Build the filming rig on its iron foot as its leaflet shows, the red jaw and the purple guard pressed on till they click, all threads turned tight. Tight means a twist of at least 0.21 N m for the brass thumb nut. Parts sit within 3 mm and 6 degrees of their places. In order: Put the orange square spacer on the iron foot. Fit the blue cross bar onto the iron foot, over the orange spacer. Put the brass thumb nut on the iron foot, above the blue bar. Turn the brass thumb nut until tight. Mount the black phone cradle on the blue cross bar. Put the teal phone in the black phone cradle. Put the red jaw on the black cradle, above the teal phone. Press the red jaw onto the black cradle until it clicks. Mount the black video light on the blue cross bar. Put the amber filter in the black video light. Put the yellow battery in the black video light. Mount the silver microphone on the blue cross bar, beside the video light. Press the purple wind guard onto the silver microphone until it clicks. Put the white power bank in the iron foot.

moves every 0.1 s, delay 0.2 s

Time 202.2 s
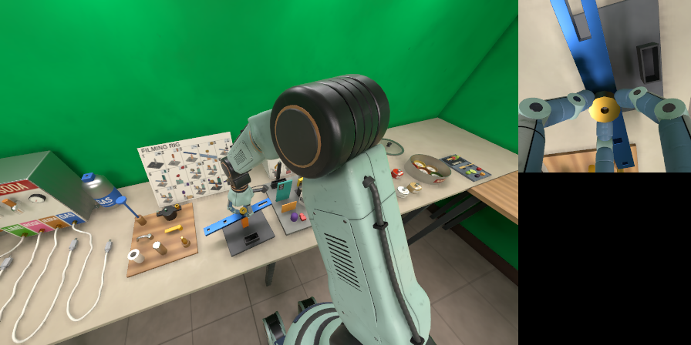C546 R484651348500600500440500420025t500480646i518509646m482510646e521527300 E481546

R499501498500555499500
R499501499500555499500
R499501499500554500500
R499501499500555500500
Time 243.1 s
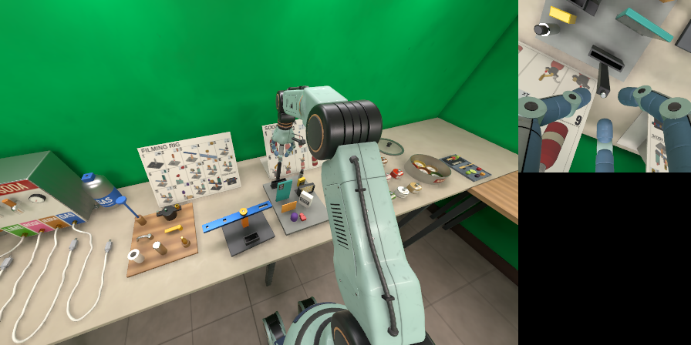C546 R525627407499600500405499468033t500475647i521512647m478513647e539543324 E481546

hold
hold
R498511502
R496522503500499500500
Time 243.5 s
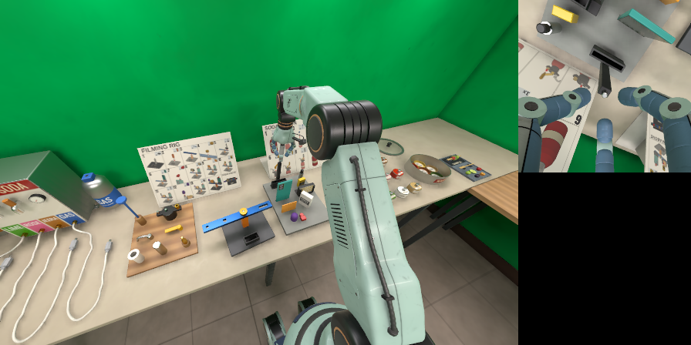C546 R525627407500600500405500468033t500475647i521512647m478513647e539543324 E481546

R496527503
R498525502
R500524500
R501524499
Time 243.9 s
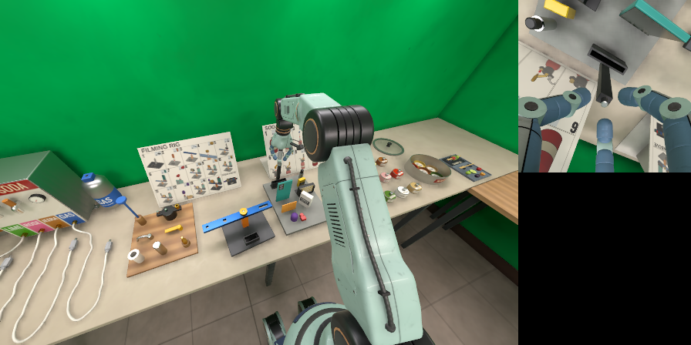C546 R524637408500600500406500467033t500475647i521512647m478513647e538548327 E481546

R500524500
R500524500
R500523500
R500521500
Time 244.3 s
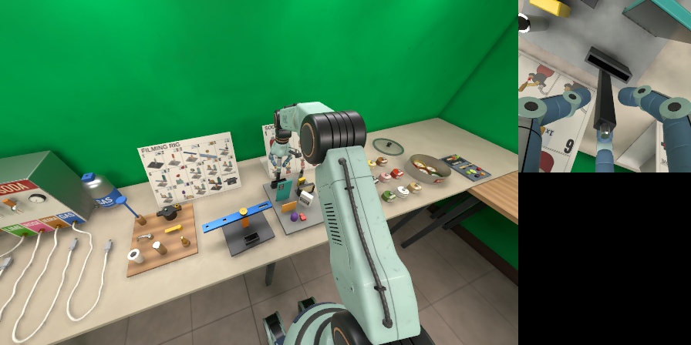C546 R524648408500600500406500467033t500475647i521512647m478513647e537551330 E481546

R500513500
hold
hold
Rt500505500i496498500m504497500
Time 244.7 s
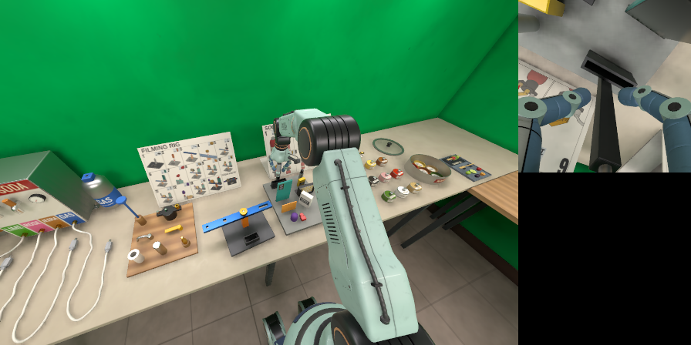C546 R524653408500600500406500467033t500475647i521512647m478513647e537554331 E481546

hold
Rt500505500i495497500m505497500
Rt500505500i495497500m505497500
Rt500505500i495497500m505498500
Rt500505500i495497500m505497500
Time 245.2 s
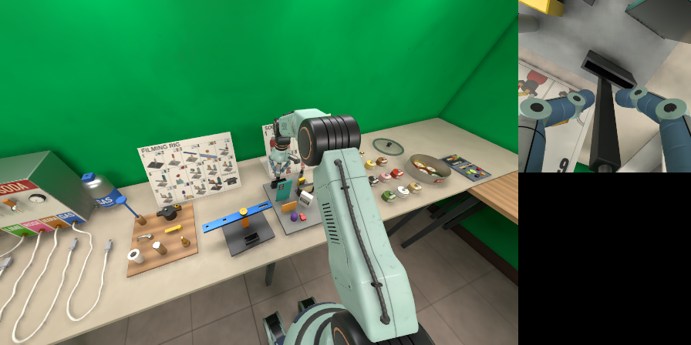C546 R524653408500600500406500467023t500481647i517510647m483510647e537554331 E481546

Rt500505500i495497500m505497500
Rt500501500i499500500m505497500
Rt500505497i492496495m508496495
Rt500511494i484491490m515492490
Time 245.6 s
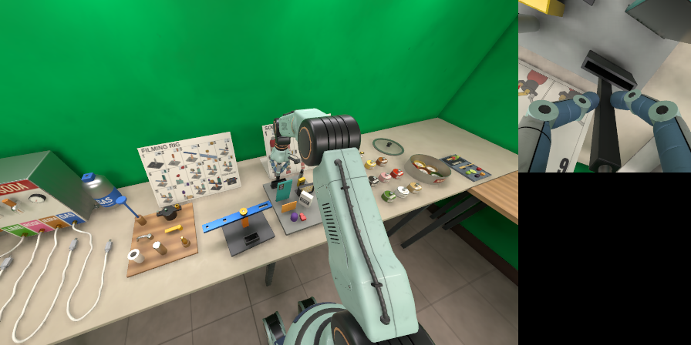C546 R524653408500600500406500467014t500486647i513508648m487507648e537554331 E481546

Rt500516491i478488486m520489486
Ri479489487
Ri480489487
hold
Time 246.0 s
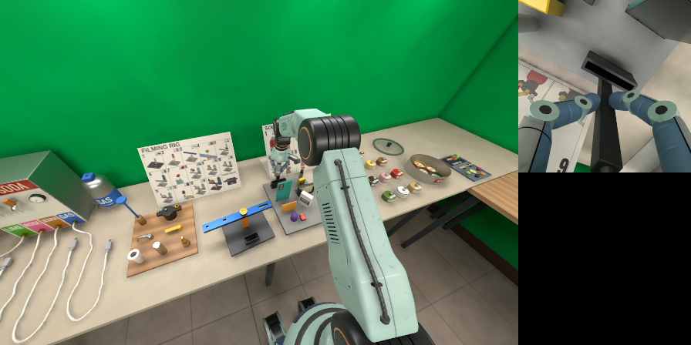C546 R524653408500600500406500467010t500487646i512506646m488506646e537554331 E481546

hold
R494487497
R486474493
R471468484500499500500
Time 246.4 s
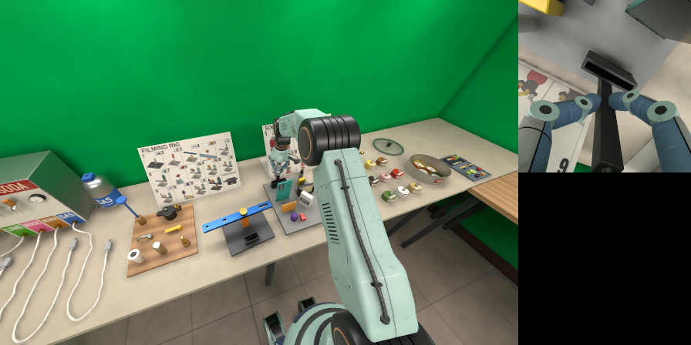C546 R522650407500600500406500467010t500488645i512506646m489506646e537553330 E481546

R458470477500498500500
R455470472500497499500
R458469467
R468467460499498500500
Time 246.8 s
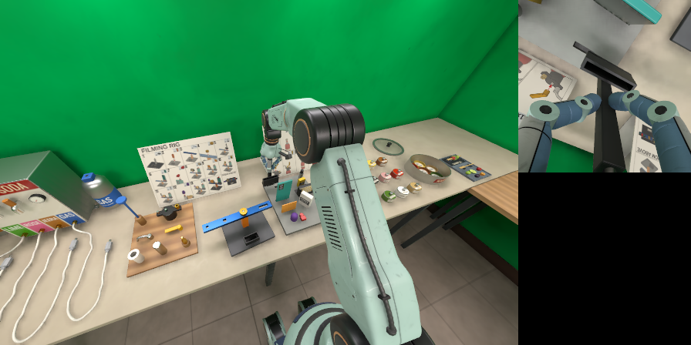C546 R506637397500600501407501464010t500488645i512506646m489506646e531542322 E481546

R480466453499497501500
R495468449
R505470447499498500500
R510477448499498500500t500513493m520491487
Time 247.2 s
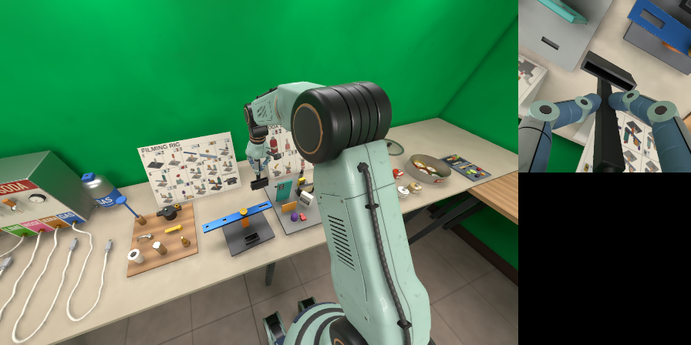C546 R499623376500600501408500462010t500488645i512506646m489506646e530527305 E481546

R511488454499498500500
R508507472499498500500
R503522490
R500519500
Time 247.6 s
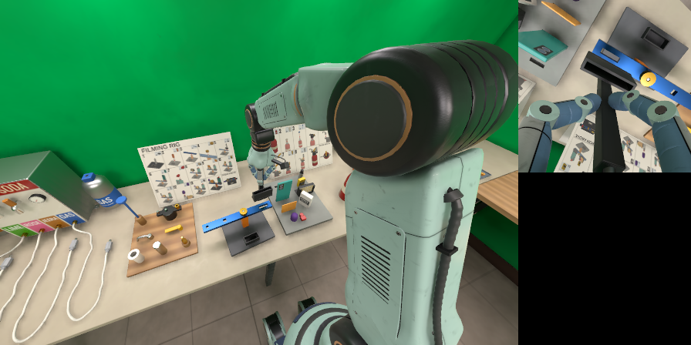C545 R502620361500600501409500459010t500488645i512506646m489506646e535517291 E481546

R500508501
hold
hold
hold
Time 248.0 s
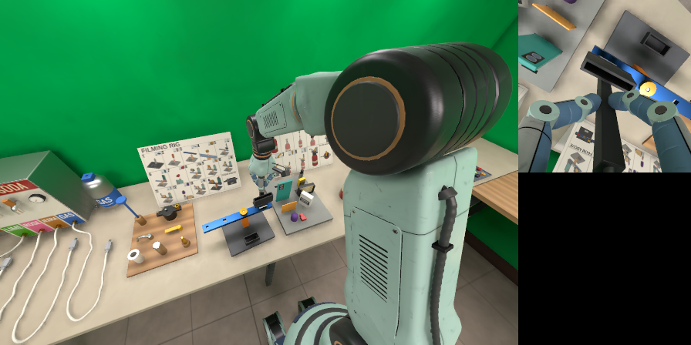C546 R503625360500600500409500459010t500488645i512506646m489506646e534518293 E481546

hold
R500504501499501500500
R501508502499502500500
R501508503
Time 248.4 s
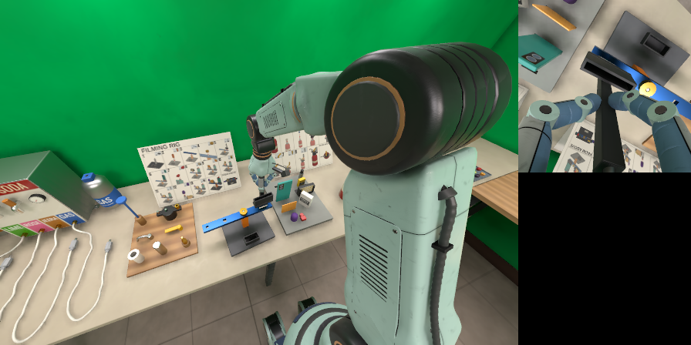C546 R503626360500600499408499460010t500488645i512506646m489506646e534519293 E481546

R501506502499500501500
hold
R500501500
hold
